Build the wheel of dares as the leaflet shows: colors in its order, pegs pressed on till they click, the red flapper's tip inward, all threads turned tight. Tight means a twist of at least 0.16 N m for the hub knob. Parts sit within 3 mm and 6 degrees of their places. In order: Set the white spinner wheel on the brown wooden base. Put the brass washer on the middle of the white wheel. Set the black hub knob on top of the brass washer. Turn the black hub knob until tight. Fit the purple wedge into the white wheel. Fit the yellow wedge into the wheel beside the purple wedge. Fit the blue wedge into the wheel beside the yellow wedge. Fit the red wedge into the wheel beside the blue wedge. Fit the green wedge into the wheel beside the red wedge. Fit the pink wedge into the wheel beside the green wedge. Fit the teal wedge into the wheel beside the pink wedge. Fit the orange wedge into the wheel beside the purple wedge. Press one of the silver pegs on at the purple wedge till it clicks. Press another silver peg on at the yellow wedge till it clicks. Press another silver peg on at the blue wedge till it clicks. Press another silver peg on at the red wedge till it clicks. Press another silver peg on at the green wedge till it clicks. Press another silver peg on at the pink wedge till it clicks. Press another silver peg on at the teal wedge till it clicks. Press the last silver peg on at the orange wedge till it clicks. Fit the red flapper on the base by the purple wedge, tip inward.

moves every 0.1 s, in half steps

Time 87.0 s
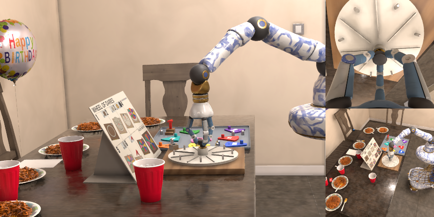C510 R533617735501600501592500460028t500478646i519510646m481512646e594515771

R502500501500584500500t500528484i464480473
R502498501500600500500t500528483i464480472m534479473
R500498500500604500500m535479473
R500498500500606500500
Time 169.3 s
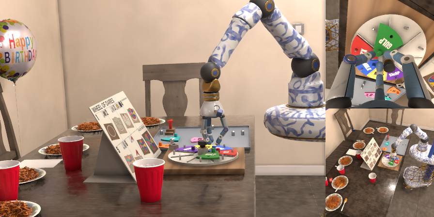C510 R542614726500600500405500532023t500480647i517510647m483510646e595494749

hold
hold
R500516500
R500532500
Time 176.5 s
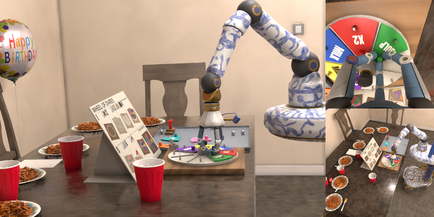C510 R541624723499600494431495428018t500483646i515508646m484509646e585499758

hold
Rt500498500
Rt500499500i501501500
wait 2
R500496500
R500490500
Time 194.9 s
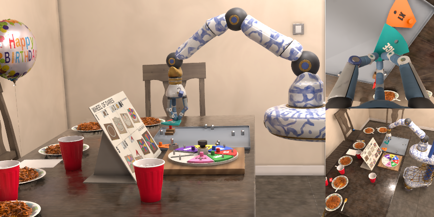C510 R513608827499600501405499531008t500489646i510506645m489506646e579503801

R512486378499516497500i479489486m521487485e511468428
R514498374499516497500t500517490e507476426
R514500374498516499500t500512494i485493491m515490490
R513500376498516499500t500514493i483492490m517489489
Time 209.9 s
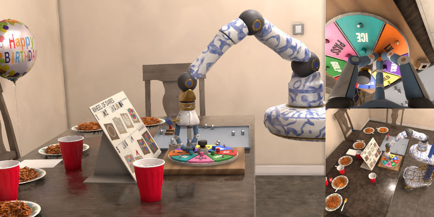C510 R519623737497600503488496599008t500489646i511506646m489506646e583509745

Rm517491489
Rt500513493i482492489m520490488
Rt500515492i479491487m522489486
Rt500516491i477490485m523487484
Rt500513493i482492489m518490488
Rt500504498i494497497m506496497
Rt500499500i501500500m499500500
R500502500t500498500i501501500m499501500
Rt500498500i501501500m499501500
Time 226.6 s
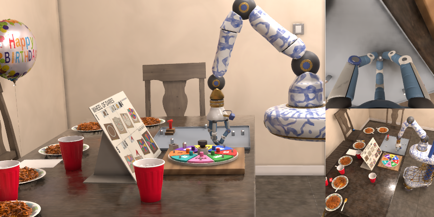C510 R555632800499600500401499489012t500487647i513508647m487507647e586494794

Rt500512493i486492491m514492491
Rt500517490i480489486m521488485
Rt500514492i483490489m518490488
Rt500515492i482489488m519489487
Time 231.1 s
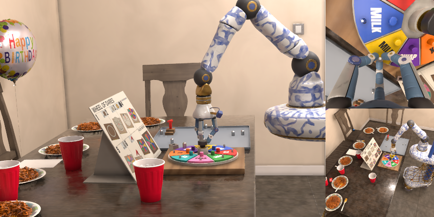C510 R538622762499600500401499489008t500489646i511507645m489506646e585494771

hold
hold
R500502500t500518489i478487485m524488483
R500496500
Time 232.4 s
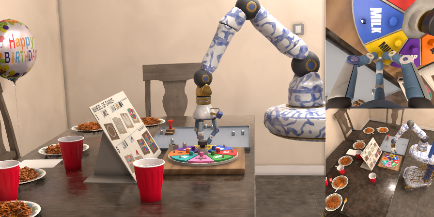C510 R538623762499600500401499489014t500486646i514508645m487507646e585494771

Rt500494501i505503501m495503501
Ri504502501
hold
Rt500499500
Rt500499500
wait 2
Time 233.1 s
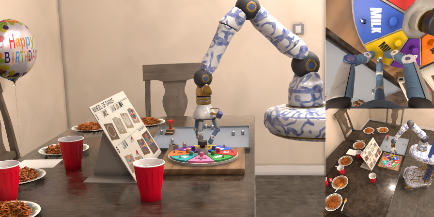C510 R538623762499600500401499489025t500479647i518511646m482510647e585494771

R500494500
R500488500
R500484500
R499480502t500499500
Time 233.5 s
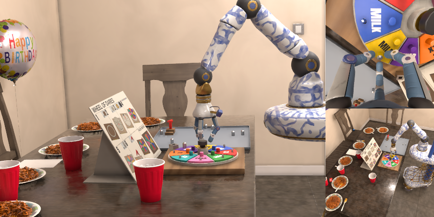C510 R537621762499600500401499489025t500479647i518511646m482510647e586493772

R496464509
R488448521
R473446549500504500500
R459456576500508500500
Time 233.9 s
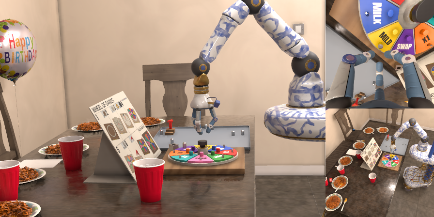C510 R535611767499600500400499490026t500478647i518511646m482510647e590489775

R449468596501510498500
R445480605501514498500
R442490607500516500500
R441498609500518500500
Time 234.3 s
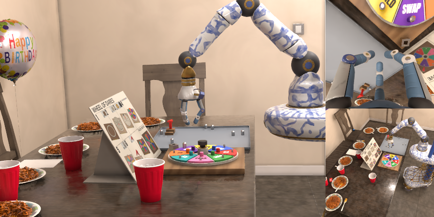C510 R523606789500600500400500500026t500478647i518511646m482510647e587492785

R441502609500518500500
R443510606500516500500
R451534592502514501500
R460558576501512503500
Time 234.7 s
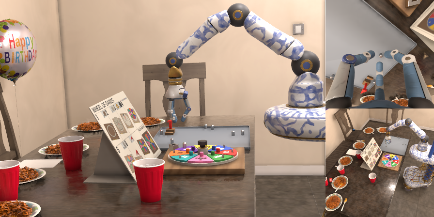C510 R512609811501600500401501512026t500478647i518511646m482510647e578502795

R470568556
R477562540501504503500
R485552522
R492540512
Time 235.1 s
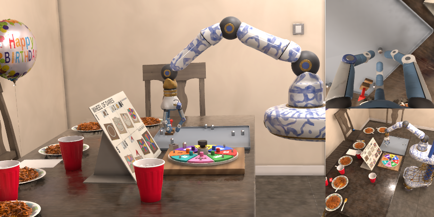C510 R507622821500600500401501516026t500478647i518511646m482510647e572514801

R497522505
hold
hold
hold
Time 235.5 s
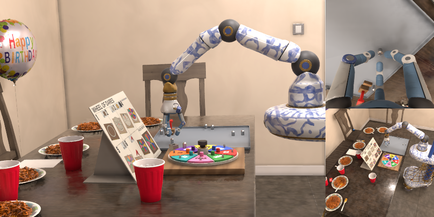C510 R507625821500600500401500516026t500478647i518511646m482510647e571516801

R498510499t500502499i499499499m502499499
R498518499t500506498i494496498m507496497
R498522499t500501499i499499499m502499499
R500520500t500505498i494497497m507497497
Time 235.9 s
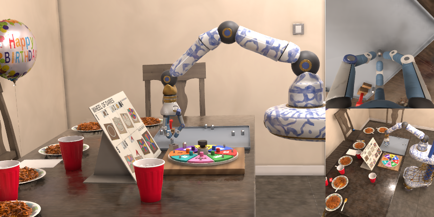C510 R506628821500600500401500516018t500482645i515508645m486508645e570518802

R500516500t500498502i502502502m497502502
R500514500t500498502
R500512500
R500510500t500499500
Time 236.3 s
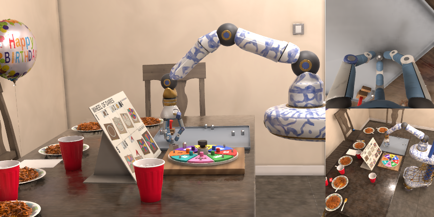C510 R506632821500600500401500516022t500480647i516510647m484509646e569520802

Ri501500500
hold
Rt500503500i497498500m503499500
Rt500505500i496497500m504497500
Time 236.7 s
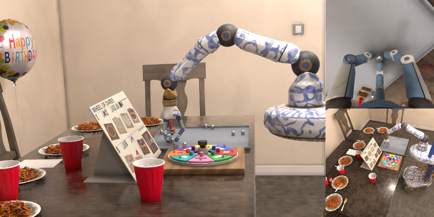C510 R506632821500600500401500516022t500481646i517510647m484510647e569521802

Ri496497500m505497500
Rt500505500i495497500m505497500
Rt500502500i497499499m503498499
Rt500509496i488493493m512493493
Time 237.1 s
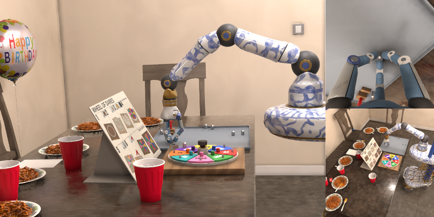C510 R506632821500600500401500516012t500485647i513507647m488507647e569521802

Rt500516490i479488485m521488485
Rt500518489i478487484m522488484
Ri478487484m522488484
Rt500518490i477486483m523487483
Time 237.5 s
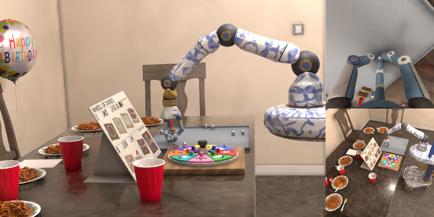C510 R506632821500600500401500516009t500487645i511506646m490506645e569521802

Ri476486483
hold
R500494500t500518489
R500488500
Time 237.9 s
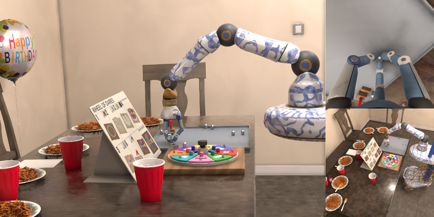C510 R506632821500600500401500516008t500488645i511506646m490506645e569520802

R500484500
R503478499
R506460492
R513442482
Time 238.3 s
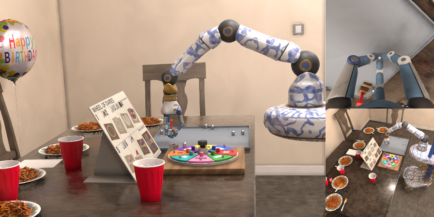C510 R507627821499600500401499516008t500488645i511506646m489506645e571516801

R528426462
R542420442
R555426424
R564440413
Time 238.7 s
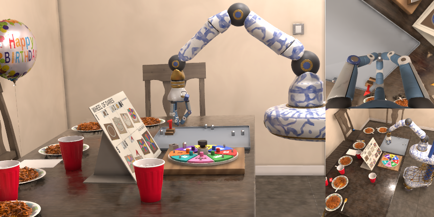C510 R516609807499600500401499516008t500488645i511506646m489506645e580500794

R571464403
R575488396
R576498392
R578500393
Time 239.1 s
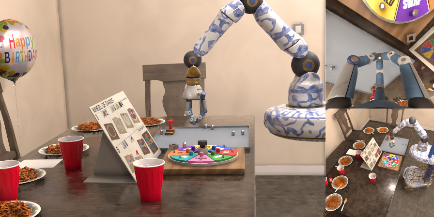C510 R532606784499600500401499516008t500488645i511506646m489506645e591488783

R578500393
R576502396
R573508399
R568514406499500497500
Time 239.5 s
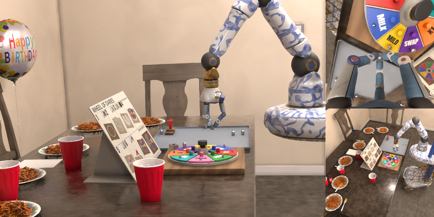C510 R547608762499600500401499516008t500488645i511506646m489506645e599483773

R556526422
R542536442
R527540464
R513536482m524488483
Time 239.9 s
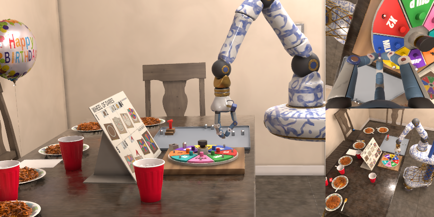C510 R555615751500600500401500516008t500488645i511506646m489506645e599484766

R504524495
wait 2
R500498500
hold
R498502499
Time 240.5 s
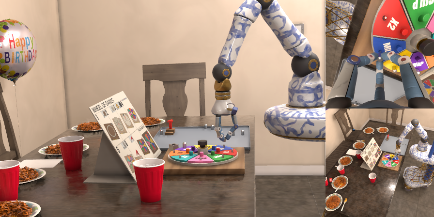C510 R555617750500600500401500516008t500488645i511506646m490506645e597486765

R498506499
R500510500
R500512500
R500512500
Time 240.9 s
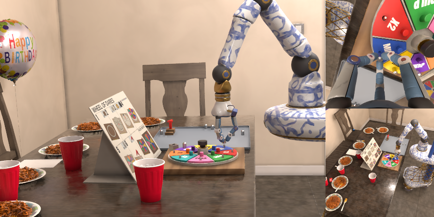C510 R555619750500600500401500516008t500488645i511506646m490506645e596487764

R500510500
R500510500
R500510500
R500508500
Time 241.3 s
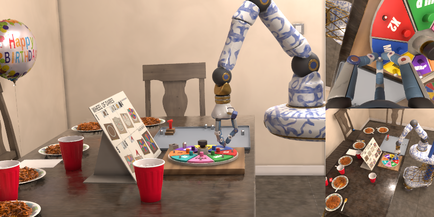C510 R555621750500600500401500516008t500488645i511506646m490506645e594488764

hold
hold
R500508500t500520488i473483479m527486480
R500514500t500522486i471482476m529485477
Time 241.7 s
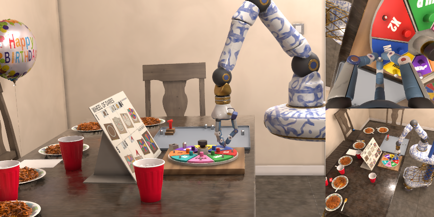C510 R555622750500600500401500516008t500488645i511506645m490506645e594488763

R498516499i471482475
R498518499
Rt500523485i470482474m529484476
Rm530484476
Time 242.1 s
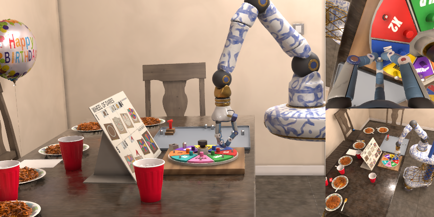C510 R555623750500600500401500516008t500488645i511506645m490506645e593489763

R500502500t500525484i469482474m531484475
R500496500i469482473m531484474
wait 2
Rt500519488i475485481m525487482
Rt500507497i491494495m509495495
Rt500499500i501500500m499500500
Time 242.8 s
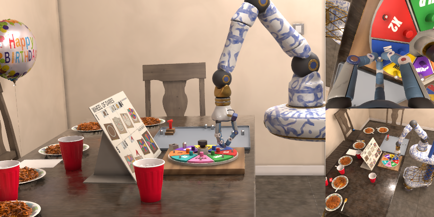C510 R555623750500600500401500516009t500487645i511506646m489506645e593489763

Rt500499500i501501500m499501500
Rt500499499i501501499m499501499
R500498500t500499499i501501499m499501499
Rt500497500i503502500m498502500
Rt500497500
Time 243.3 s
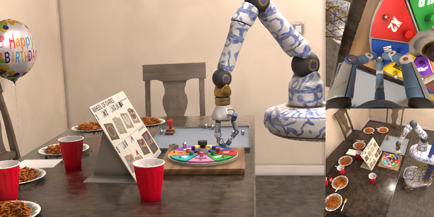C510 R555623750500600500401500516015t500484645i514508645m487508645e593489763

R500500500m497502500
Rt500498501i502501501m497502501
Rt500498501i502501501m497501501
Rt500498501i502501501m498501501
hold
Ri501501500m499501500
hold
Rt500499500
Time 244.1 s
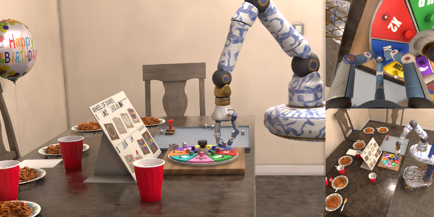C510 R555623750500600500401500516025t500480646i518510646m482511646e593489763

R500494500
R500490500
R500484500
R501478503i501500500m499500500
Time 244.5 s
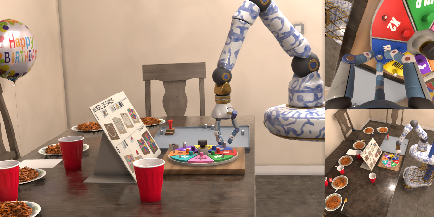C510 R555620750500600500401500516025t500479646i518510646m482511646e595488764

R502462510
R504448524
R509446557500504500500
R514454590500508500500
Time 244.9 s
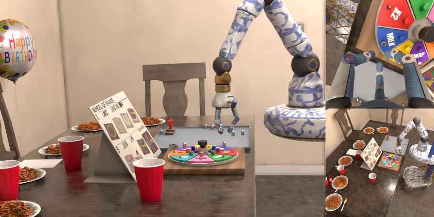C510 R556610759499600500402499518026t500479646i519510646m481511646e602482769

R510468612500514500500
R503480623501518498500
R497492626501520498500
R498498629501522498500
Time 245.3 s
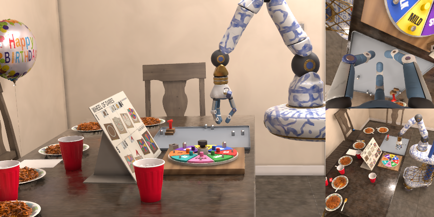C510 R558606782500600499404500529026t500479646i519510646m481511646e607478781

R507500629503524499500
R517500625502526501500
R527500623502524501500
R538500623503524499500
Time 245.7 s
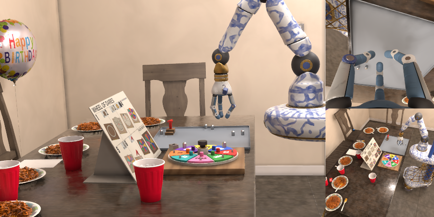C510 R563606812499600499412500547026t500479646i519510646m481511646e607478791

R546502620503522499500
R551508614500522500500
R547530599500518500500
R541556583503514499500
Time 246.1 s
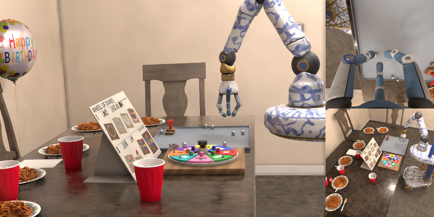C510 R573611835500600499420500560026t500479646i519510646m481511646e608480802

R531566563503510499500
R523564546503506499500
R513554528
R507540514
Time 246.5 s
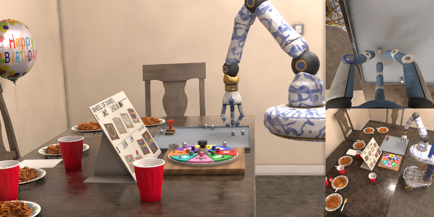C510 R578624843500600500422501563026t500479646i519510646m481511646e602488813

R503522503
hold
R500500500
hold
hold
